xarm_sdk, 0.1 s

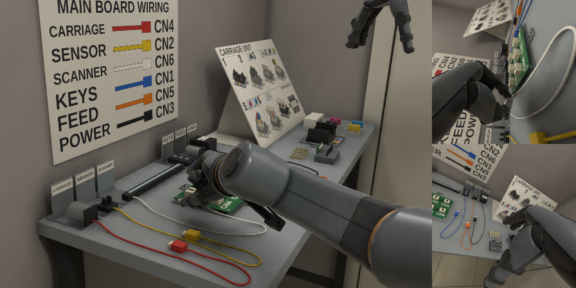R 505 12 310, 0 0 -100, 100 0 0, 96, tips 17 -13 122, 29 106 124, 6 107 125, -18 107 121. L 615 391 43, 67 27 -69, -59 76 -27, 0, tips 10 -34 123, 24 -57 125, 6 -44 68, -13 -40 60. Base. Camera 49 827 378, 72 -62 -31, -65 -76 3
right.set_servo_cartesian([504.9, 12.1, 310.4, -180.0, 0.0, 89.9])
right.set_gripper_position(850)
right.move_thumb(16.8, -12.7, 121.9)
right.move_index(29.1, 105.9, 123.5)
right.move_middle(5.6, 107.0, 124.6)
right.move_ring(-18.0, 106.8, 121.1)
left.set_servo_cartesian([614.9, 391.0, 43.1, -158.5, 41.9, -127.6])
left.set_gripper_position(2)
left.move_thumb(10.5, -33.8, 122.7)
left.move_index(24.4, -56.9, 124.8)
left.move_middle(5.6, -44.0, 67.8)
left.move_ring(-13.3, -40.5, 59.7)
base.move(0.0, 0.0, 0.0)

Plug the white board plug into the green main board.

right.set_servo_cartesian([504.9, 11.8, 310.5, -180.0, -0.1, 89.9])
left.set_servo_cartesian([618.1, 380.0, 68.1, -155.6, 30.1, -116.0])
left.set_gripper_position(0)
left.move_thumb(19.9, -58.6, 113.5)
left.move_index(22.5, -31.5, 112.3)
left.move_middle(5.6, -44.0, 66.2)
left.move_ring(-13.2, -41.0, 58.0)
